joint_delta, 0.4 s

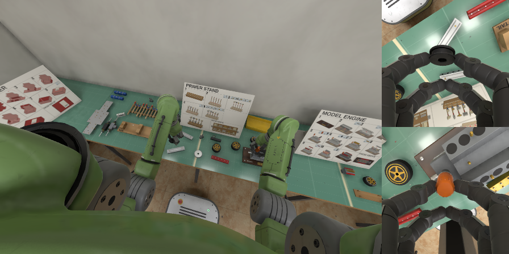R joints 9 -25 75 50 137 124 -112, 465 -260 135, 1 0 -100, -51 -86 -1, 16, tips 18 -16 146, 18 16 146, -18 6 143, -18 -6 143. L joints -2 -41 80 72 57 -145 -61, 401 189 191, 0 1 -100, 51 86 1, 26, tips 18 17 146, 18 -25 146, -18 -6 144, -18 7 144. Torso joints 814. Base. Camera 98 17 845, 50 13 -85, 26 -97 0

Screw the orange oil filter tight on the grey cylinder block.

R484554417551475534946485t500509497i500486495m500497499r500503499 L500501500498500500501484t500491497i500514496m500506497r500494497 B500500500
